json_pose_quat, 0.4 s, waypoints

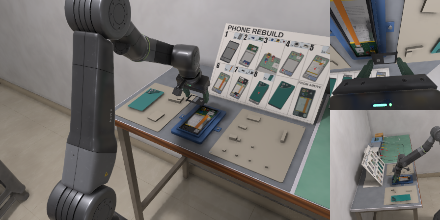R 642 24 56, 42 6 -90, -5 100 4, 69. Base. Camera -126 -405 602, 65 50 -57, 58 -82 -6
{"arm": {"position": [0.642, 0.024, 0.056], "rotation": [0.217, -0.019, 0.976, 0.026], "gripper": 0.069}, "base": [0.000, 0.000, 0.000]}

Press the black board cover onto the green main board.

{"arm": {"position": [0.625, -0.029, 0.042], "rotation": [0.206, -0.001, 0.978, 0.000], "gripper": 0.065}}
